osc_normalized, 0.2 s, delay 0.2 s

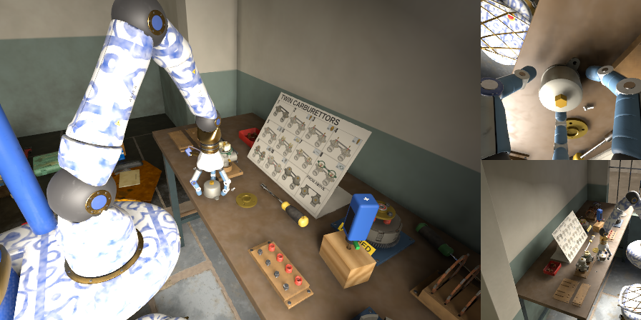R 399 177 863, 0 0 -100, 100 0 0, 76, tips 0 -46 147, 40 23 147, -39 23 147. Base. Camera 118 -483 1410, 44 73 -52, 86 -50 2

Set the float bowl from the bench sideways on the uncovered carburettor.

[0.001, 0.002, -0.001, 0.000, 0.000, 0.000, 0.18, 0.000, 0.058, 0.000, -0.051, -0.026, 0.000, 0.048, -0.026, 0.000, 0.000, 0.000, 0.000]
